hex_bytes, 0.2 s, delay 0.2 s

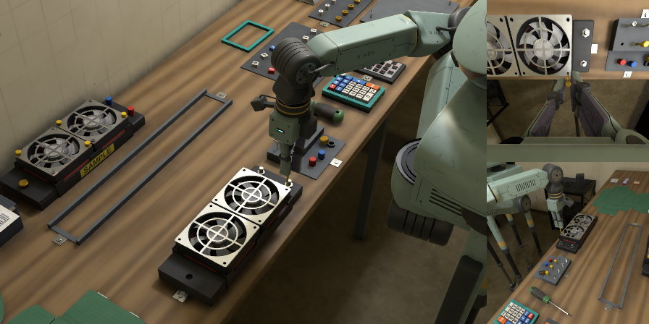R 94 893 947, 0 100 0, 55 0 84, 9. Base. Camera 1025, 0 68 73, 100 -1 0

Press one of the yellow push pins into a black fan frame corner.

8028048328007FE7E4FEE800800800
